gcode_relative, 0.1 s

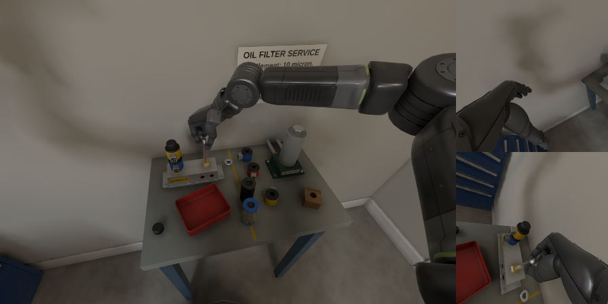R 538 -45 941, -1 0 -100, 63 78 0, 1, tips 17 35 125, 16 57 126, 6 44 72, -10 40 64, -21 39 57. L 468 369 1187, 0 0 -100, -100 0 0, 96, tips 15 12 123, 21 -106 124, 4 -106 125, -13 -107 122, -28 -104 102. Base. Head -12 38. Camera 137 -18 1305, 69 -17 -70, -21 -98 3

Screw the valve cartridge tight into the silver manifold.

T1 G91 G1 X-0.4 Y0.4 Z0.0 A0.0 B0.0 C-7.8 S0.0
T1 M100 (thumb) -0.9 -1.8 0.9
T1 M100 (index) -0.4 1.9 1.2
T1 M100 (middle) 0.0 0.1 -1.1
T1 M100 (ring) 0.0 0.1 -1.2
T1 M100 (little) 0.4 1.3 -1.7
T2 G91 G1 X-0.4 Y0.4 Z0.1
